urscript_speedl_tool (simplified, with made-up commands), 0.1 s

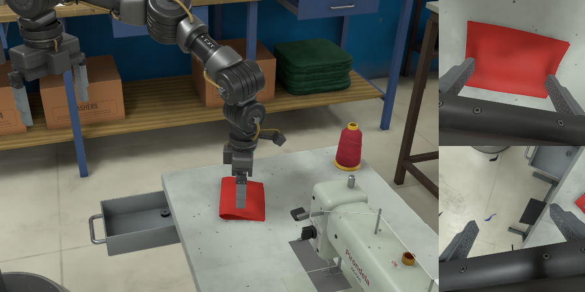R -298 433 850, 0 100 0, 64 0 77, 110. L 52 748 1029, -1 100 0, -7 0 -100, 108. Camera 885, 0 52 85, 100 0 0

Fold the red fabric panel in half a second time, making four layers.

right: speedl(in_tool([0.000, 0.000, 0.000, 0.00, 0.00, 0.00]), a=5)
right: rq_move(0)
left: speedl(in_tool([0.000, 0.000, 0.000, 0.00, 0.00, 0.00]), a=5)
left: rq_move(4)
